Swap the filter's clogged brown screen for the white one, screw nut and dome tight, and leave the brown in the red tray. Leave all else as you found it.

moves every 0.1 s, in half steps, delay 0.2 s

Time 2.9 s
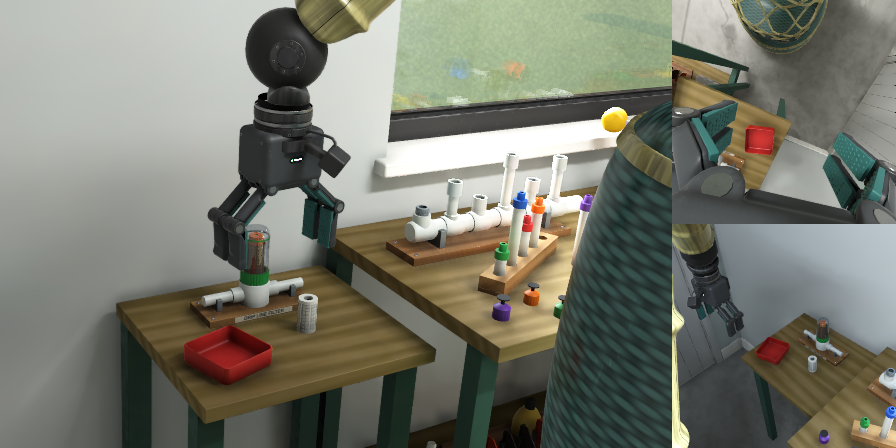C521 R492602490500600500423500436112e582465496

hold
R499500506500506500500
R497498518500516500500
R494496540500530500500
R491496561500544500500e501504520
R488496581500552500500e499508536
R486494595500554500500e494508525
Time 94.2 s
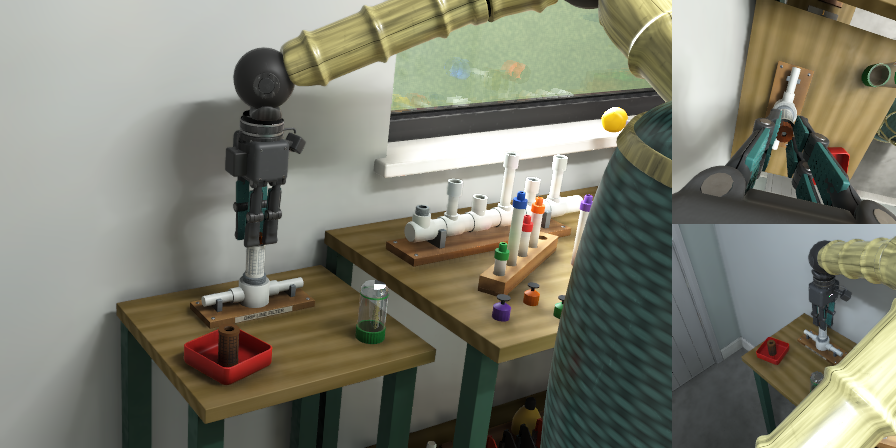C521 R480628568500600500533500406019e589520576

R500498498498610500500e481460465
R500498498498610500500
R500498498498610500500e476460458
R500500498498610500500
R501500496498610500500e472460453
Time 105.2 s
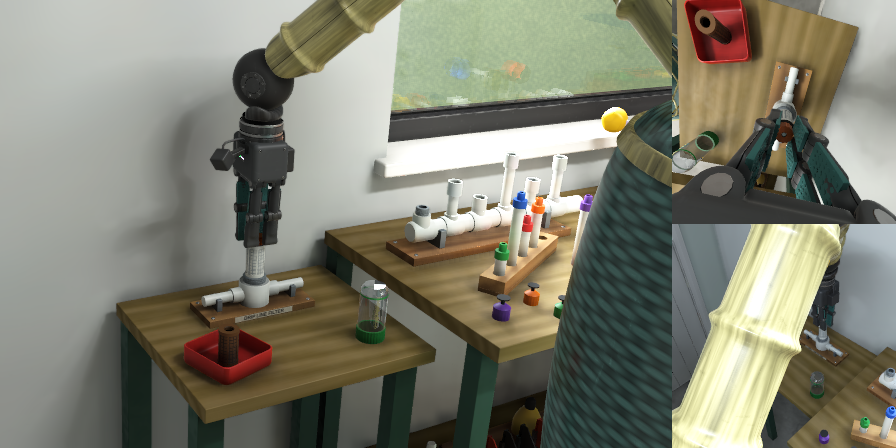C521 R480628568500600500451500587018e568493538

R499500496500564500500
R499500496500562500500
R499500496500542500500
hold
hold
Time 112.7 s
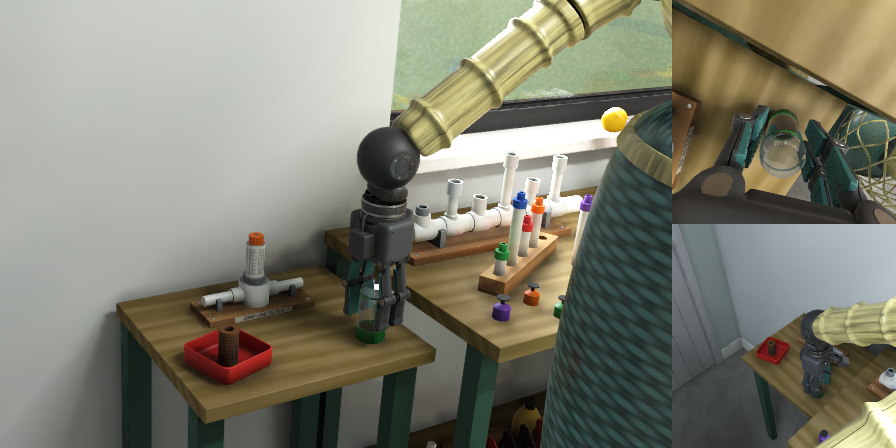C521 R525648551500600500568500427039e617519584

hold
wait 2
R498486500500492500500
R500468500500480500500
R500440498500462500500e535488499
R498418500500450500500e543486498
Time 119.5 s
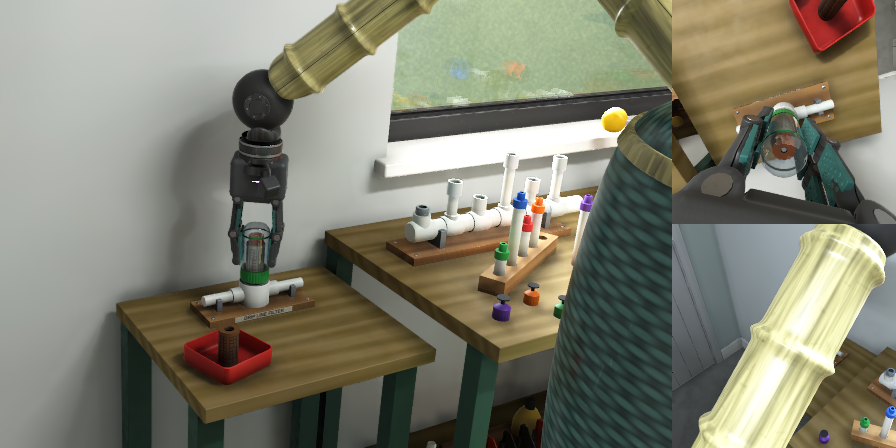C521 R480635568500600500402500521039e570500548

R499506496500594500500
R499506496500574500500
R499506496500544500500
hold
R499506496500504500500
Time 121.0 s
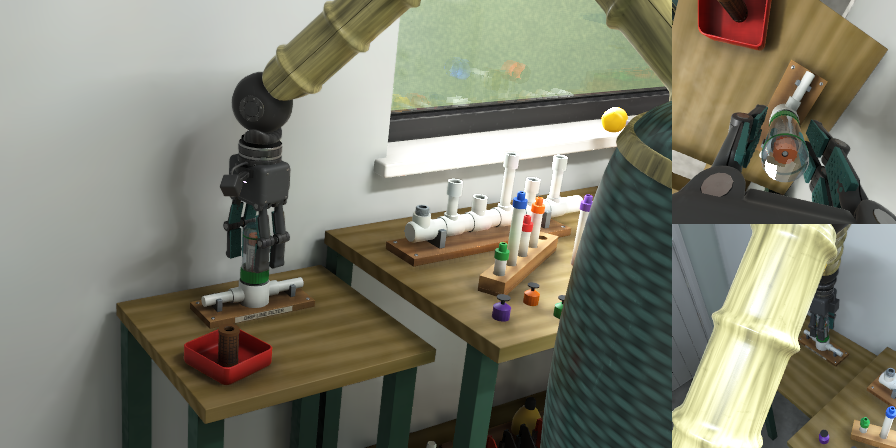C521 R480636568500600500419500558054e567499544

R500500498500396500500
R500500502500396500500e538534560
R500500500500398500500
R500498500500396500500e533538553
R500500498500396500500
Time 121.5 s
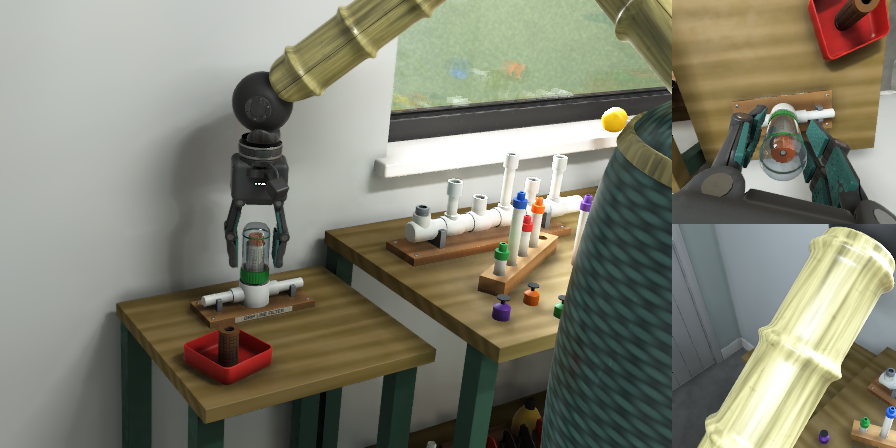C521 R480636568500600500403500475054e575505557

R500500500500396500500e528542545
R500500500500396500500
R500500500500396500500e524542540
R500498500500396500500
R500500500500396500500e519540533
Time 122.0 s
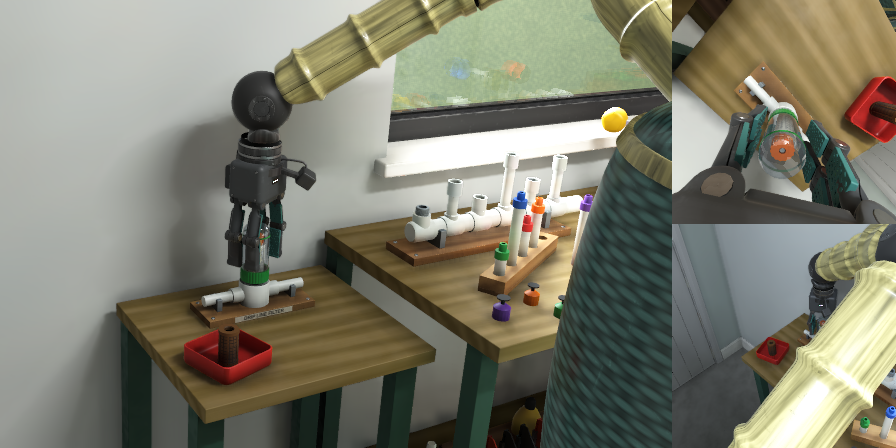C521 R480636568500600500475500403054e584518571

R500500500500398500500
R500500500500398500500e518538529
R500500498500396500500
R500500500500394500500e515536524
R500500500500396500500
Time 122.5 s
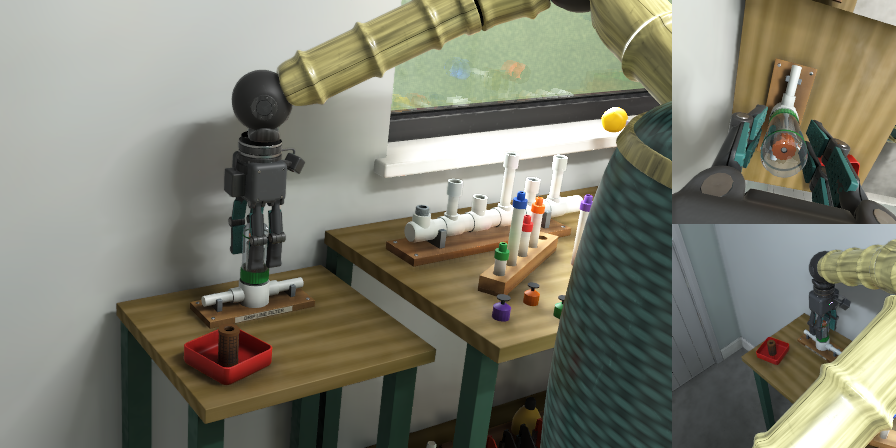C521 R480635568501600500558500418054e588526578

R500500500502396500500e513534520
R500500498502396500500
R500500500500396500500e512530516
R500500500500396500500
R500500500500398500500e510532516
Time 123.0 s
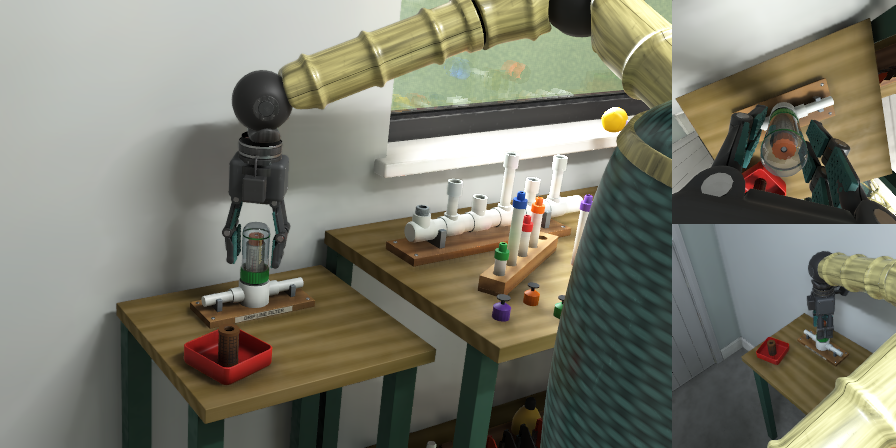C521 R480635568500600501599500511054e591536584

R500498500500410500500
R500500500500430500477
R498500498500458500500
R500500498500484500500
R500500498500518500500e500502500
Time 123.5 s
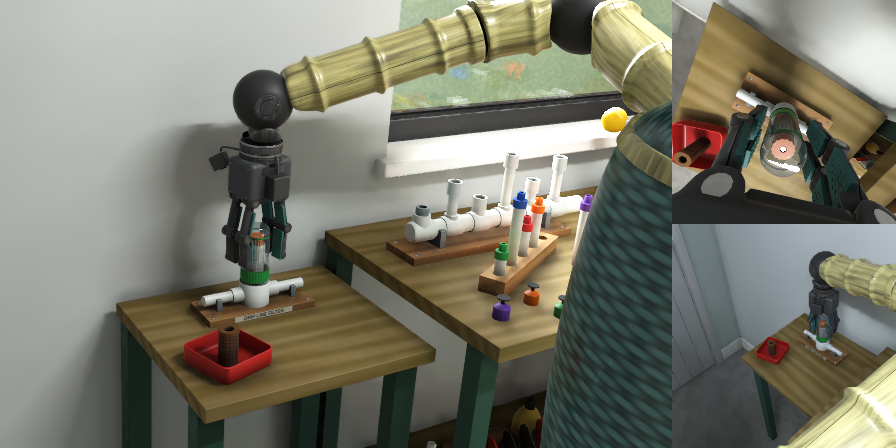C521 R480635568500600500562500579044e593541586

R500500498500550500500
R500500498500578500500e495484493
R500500498500596500500
R500500498500604500500e492472487
R500500498500606500500
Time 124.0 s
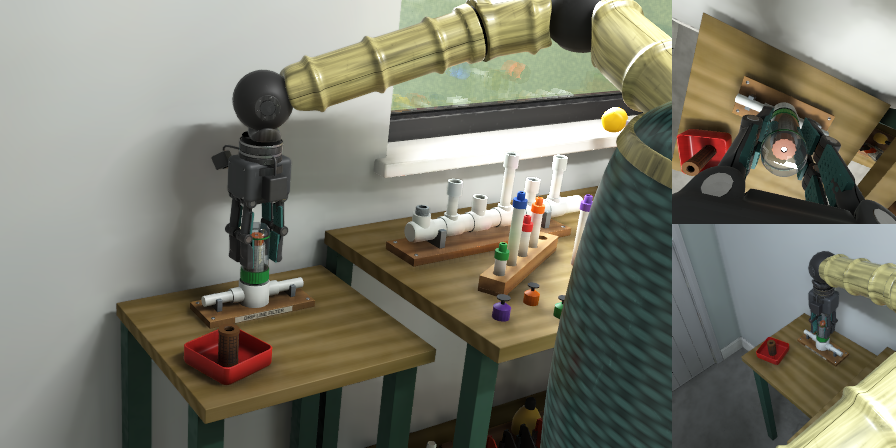C521 R480635568500600500587500550039e592538585

R500500498498606500500e490472484
R500500498500608500500
R500500498500610502500e489466480
R500500498500610502500
R500500498500610502500e487466478
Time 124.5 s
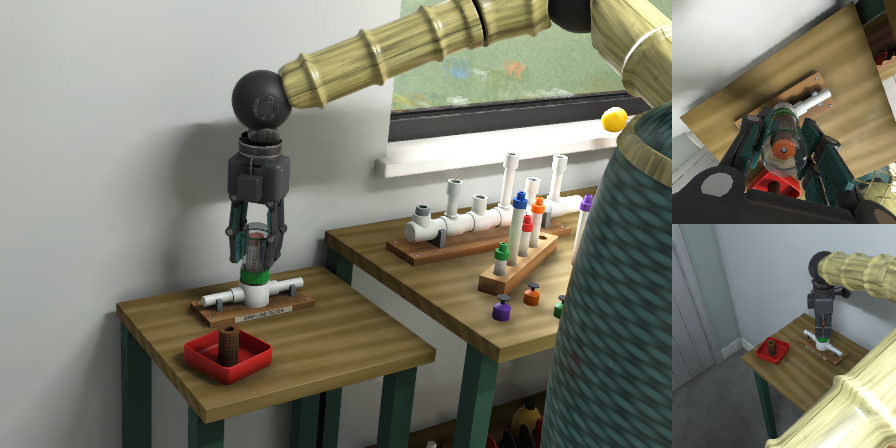C521 R480635568500600500593500464039e590531581

R500500498500610500500
R500500498500610500500e482462471
R498502498500610500500
R498502498498610500500e479460467
R498502498500610500500e477462464
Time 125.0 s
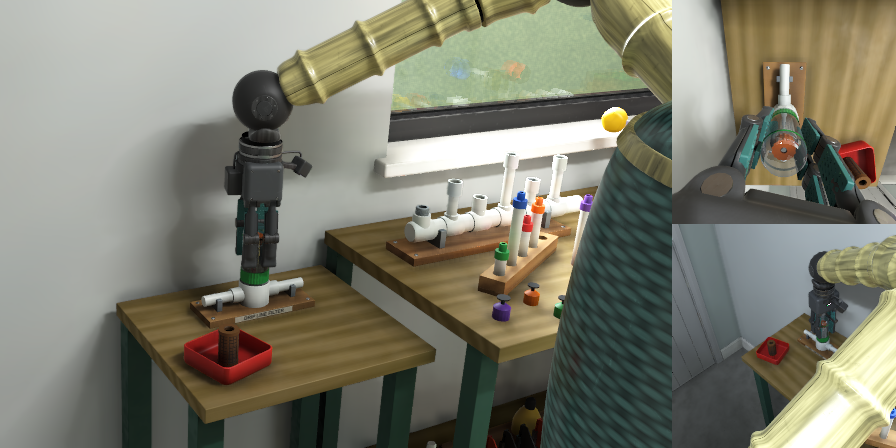C521 R480636568500600500508500400039e585519573

R498502498498610500500
R498502498498610500500
R499502496500610500500e472460453
R499502496500610502500
R499502496500610502500
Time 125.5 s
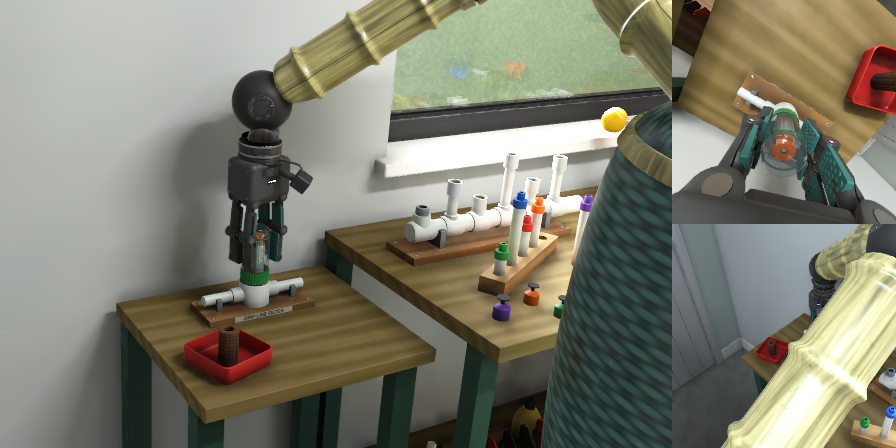C521 R480636568501600500426500433039e579511564

R499502496500610500500e464464442
R499502496500610500500
R499502496500610502500
R499502496500610500500e461474436
R499502496500610500500
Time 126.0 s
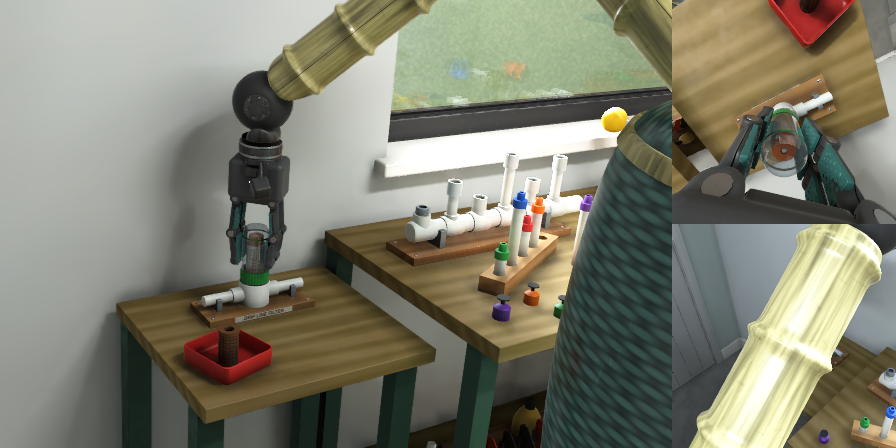C521 R480636568500600500407500538039e568499546

R499502496500610500500
R499502496500608500500e456486431
R499502496500596500500
R499502496500578500500
R499502496500550500500
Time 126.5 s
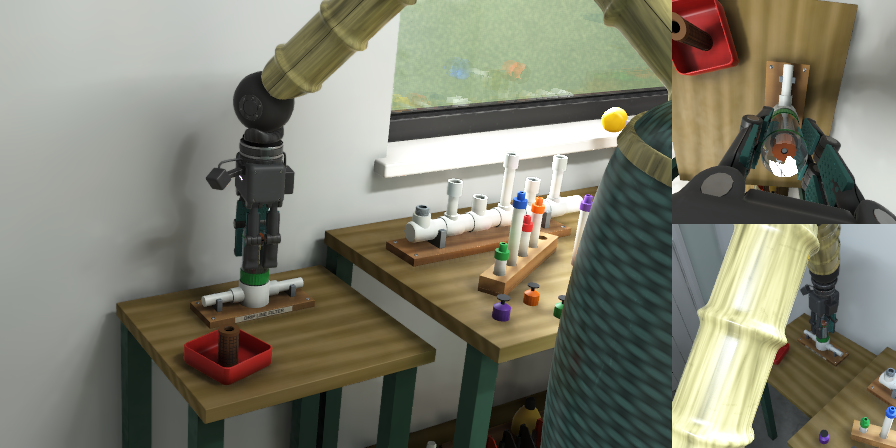C521 R480636568499600500483500598039e558495529

hold
hold
R499502496500496500515
R499502496500490500500
R499502496500470500500e515504524
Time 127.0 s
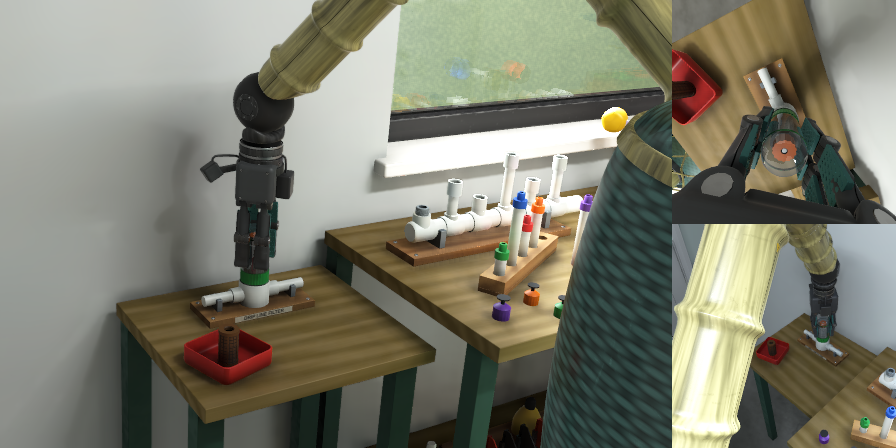C521 R480636568500600501513499599039e555494524

R500500500500448500500
R500500500500426500500
R500498500500410500500e536510560
R500500500500404500500
R500500502500402500500
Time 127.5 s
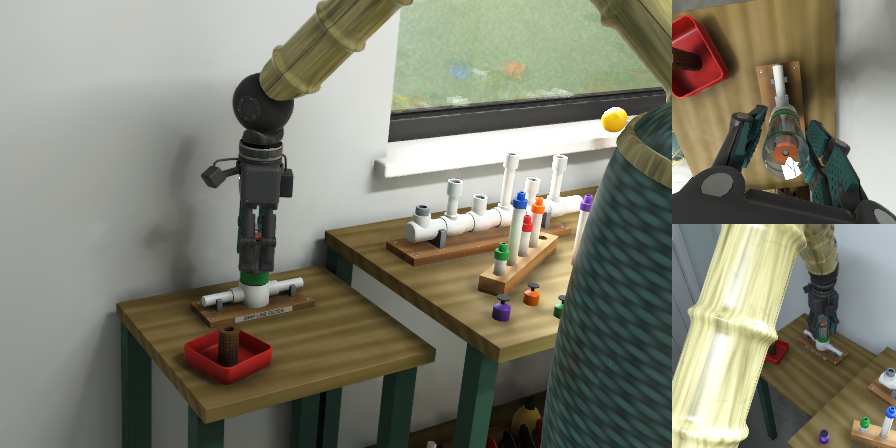C521 R480636568500600500477500597054e559495531

R500500500500402500500e537522562
R500500498500402500500
R502500500500404500500e537526562
R500500500500404500500
R498500500500402500500e532532555
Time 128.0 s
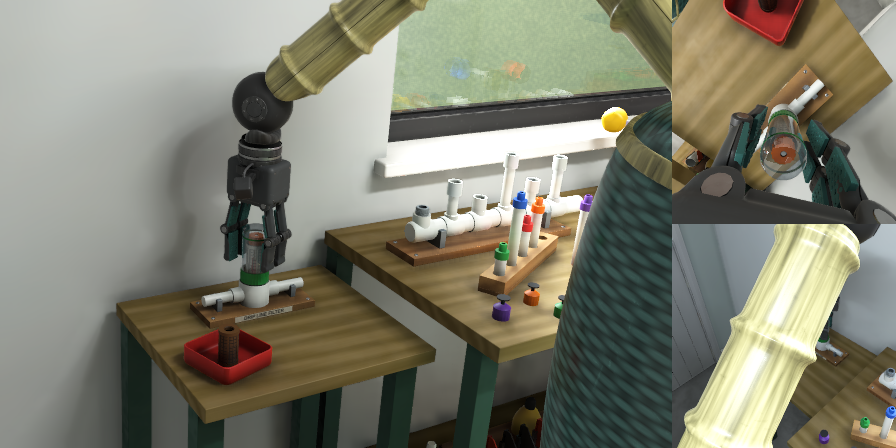C521 R480636568500600500406500533054e571501550

R500500500500402500500
R500500500500402500500e531536549
R500500500500406500500
R500500500500420500500e523532538
R500500500502436500477
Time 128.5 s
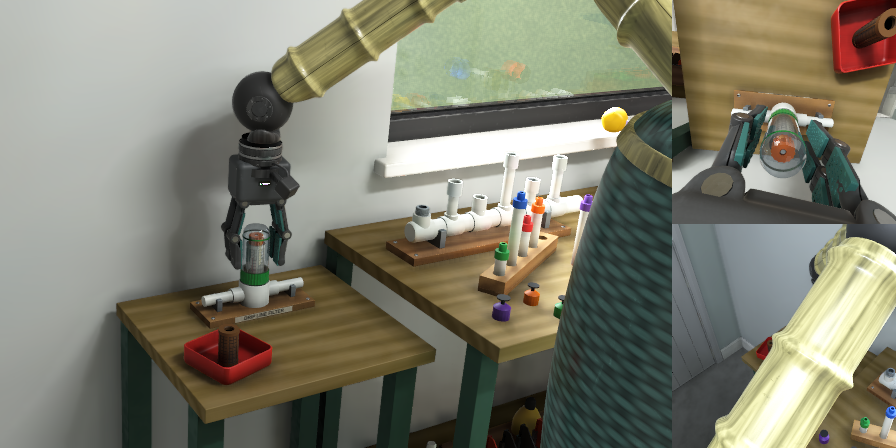C521 R480636568500600499416500446054e579510563

R502500500502462500500
R500500498500488500500
R498500498498522500500e497496495
R498500498498554500500
R499500496500584500500e479472467
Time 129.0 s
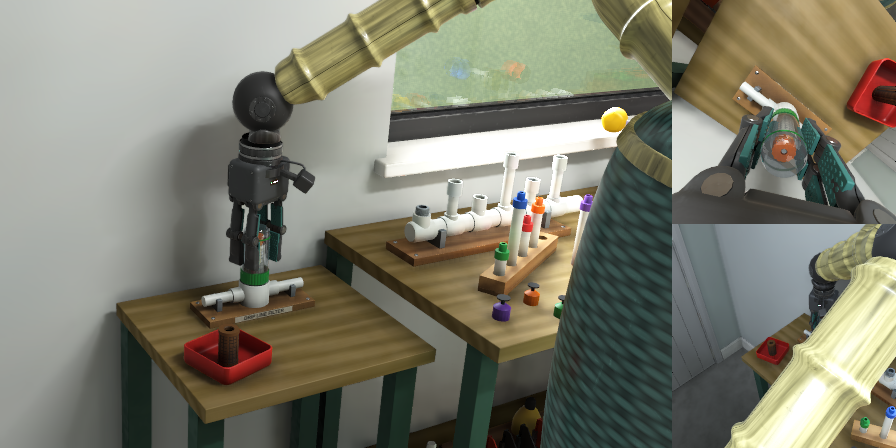C521 R480636568500600500441500419039e581513566

R499500496498602500500
R499500496498610500500
R499502496500610500500e466462442
R499502496500612502500
R499502496500612502500e463468438
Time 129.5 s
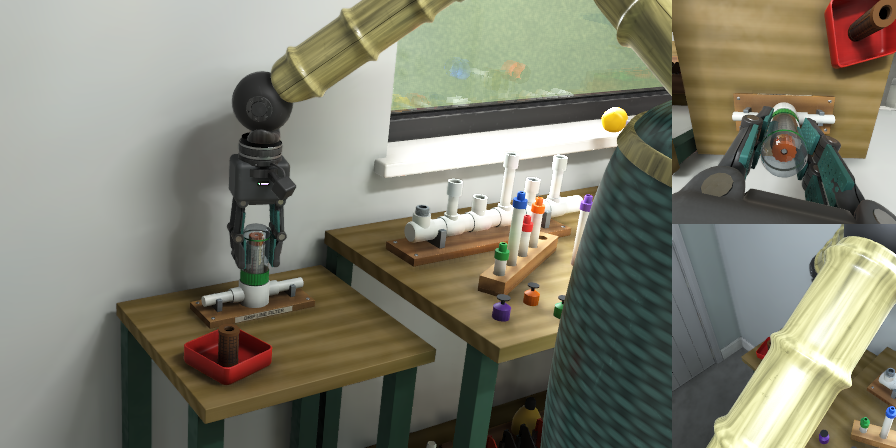C521 R480636568500600500401500489039e574504555

R499502496500612500500
R499502496500608500500
R499502496500594500500e464482442
R499502496500574500500
R499500496500542500500
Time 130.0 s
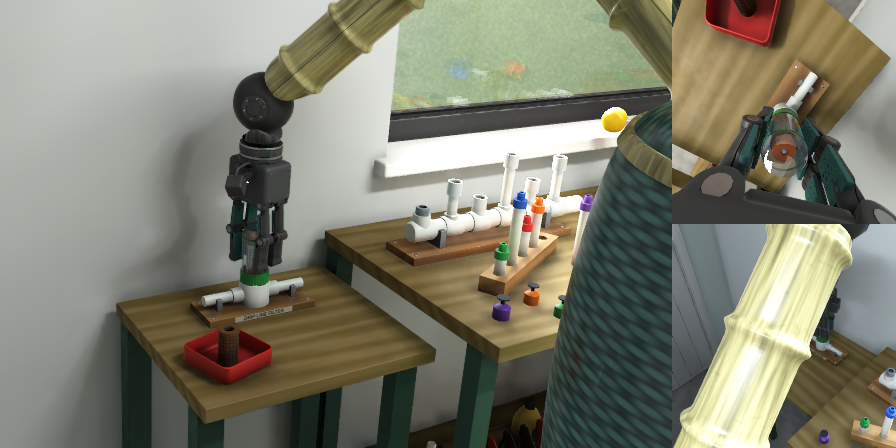C521 R480636568500600500437500578039e564497539

hold
hold
R499502496500528500500
R499502496500556500500
R499502496500566500500e475494462
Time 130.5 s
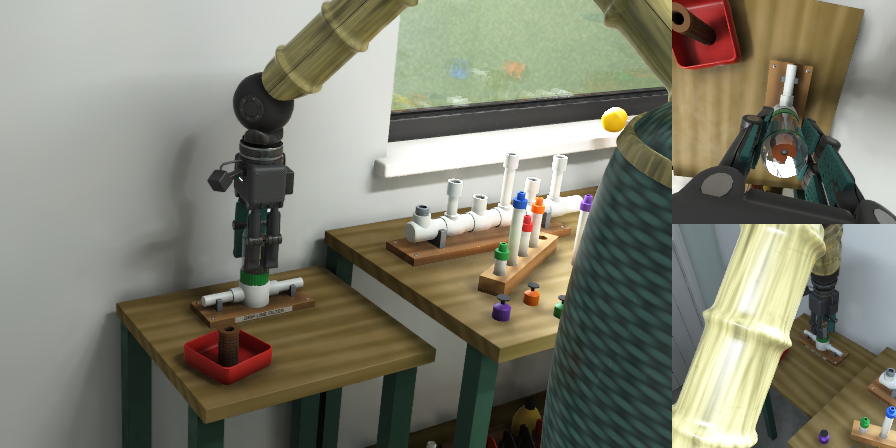C521 R480636568500600500461500592039e561496534

R499502496500562500500
R499502496500540500500
hold
hold
R499502496500498500515
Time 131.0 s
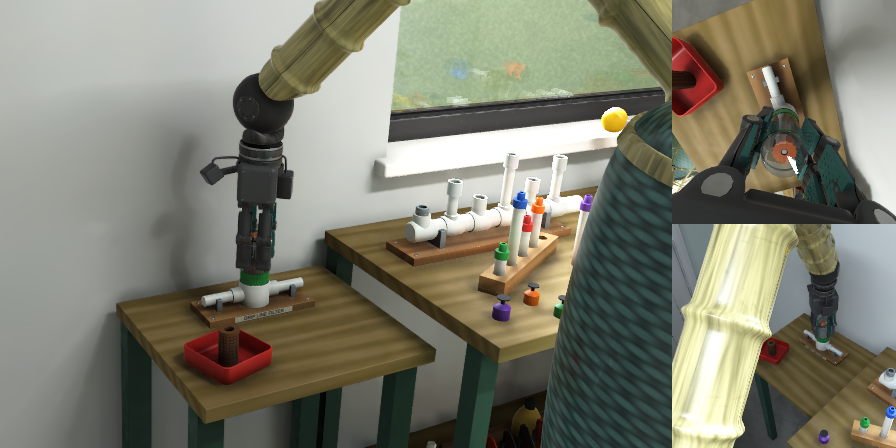C521 R480636568500600501506499600039e556495526

R499502496500492500500
R499502496500476500500
R500498500500460500500
R500498502500442500500e526506542
R500500500500426500500
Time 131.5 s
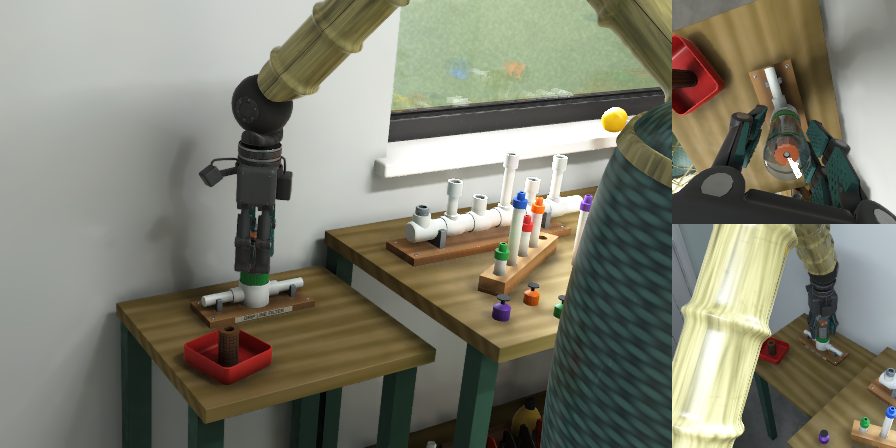C521 R479637568500600500498500600054e557495527

R500500500500420500500
R500498500500422500500
R500498500500434500500e528514547
R500500500500450500477
R500500500500470500500
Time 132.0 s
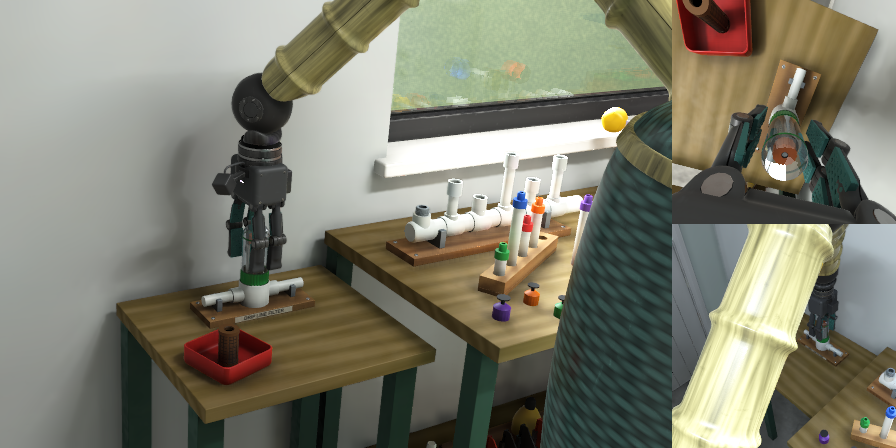C521 R480636568500600500433500574054e565498541

hold
R500500498500522500500
R500500498500552500500
R500500498500564500500e477490464
R500500498500562500500
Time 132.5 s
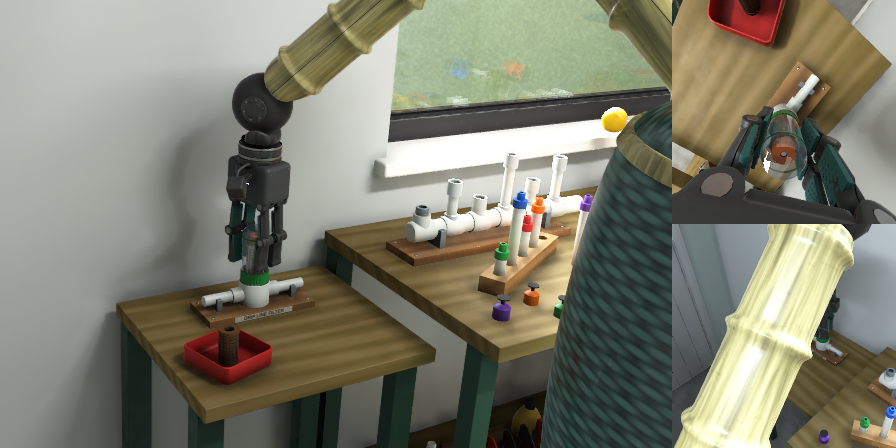C521 R480636568500600500424500565039e566498543

R500500498500542500500
hold
hold
R502500498500544500500
R502500498498580500500
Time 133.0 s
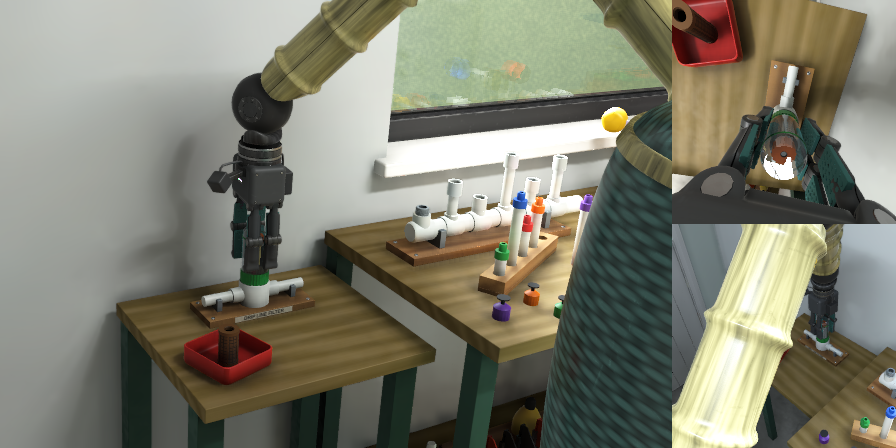C521 R479636568500600500456500590039e562496536

R501500496500564500500e477496464
R499500496500528500500
hold
hold
R497500495500508500526
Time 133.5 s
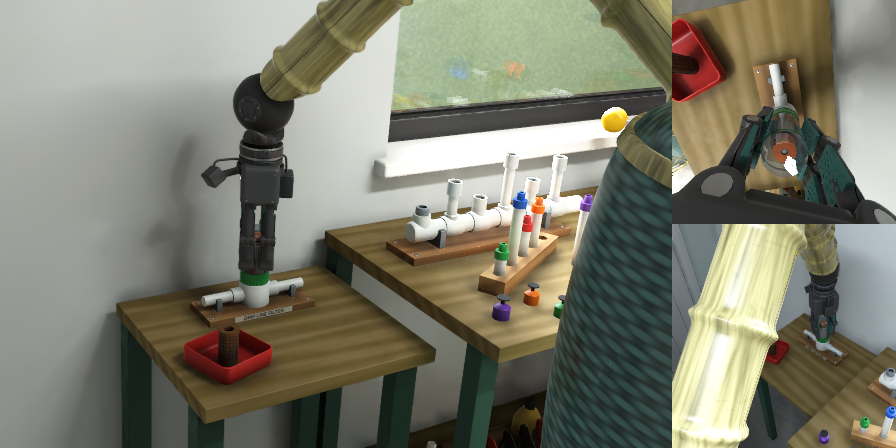C521 R480636568500600500491500600039e558495530

hold
hold
R500500500
hold
hold
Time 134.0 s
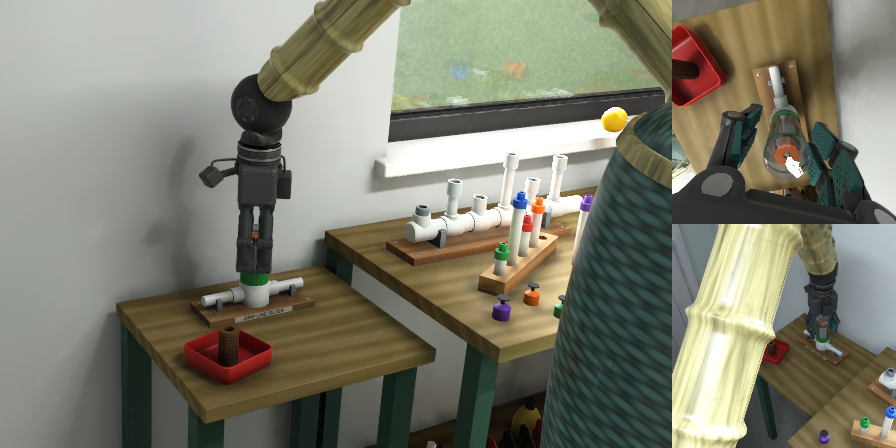C521 R479636568500600501493499600065e557495529

R500494500
R500482500
R500460500
R500436498
R505416497
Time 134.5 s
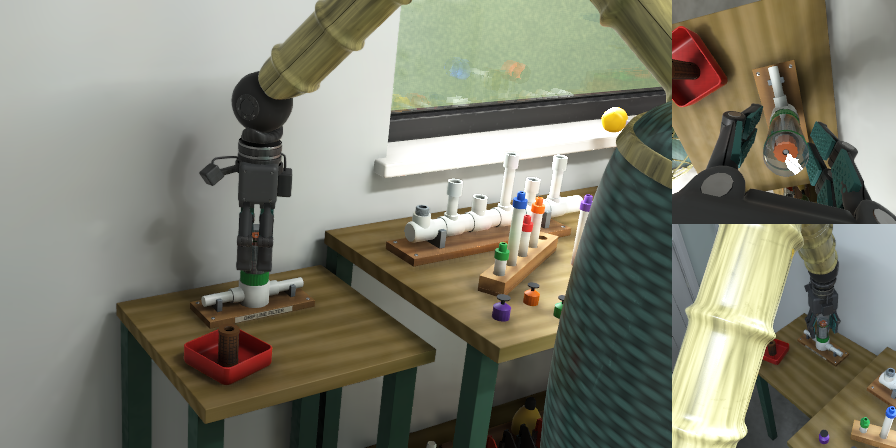C521 R480635568500600500494500600065e558495528

R511408492e543452480
R525416481e550448479
R543436470e552448473
R545458466e545456472
R532474474e529472480
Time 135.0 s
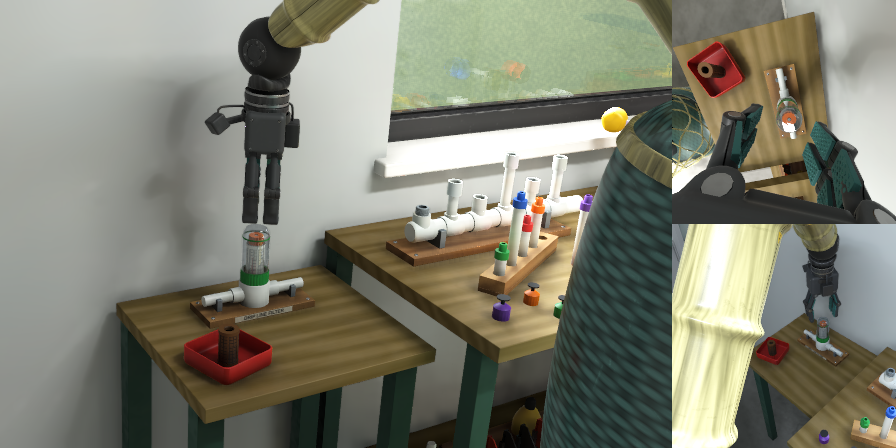C521 R484613565500600501494499600065e571480521

R518488487e516484490
R507496495498500500500e507496497
hold
hold
hold
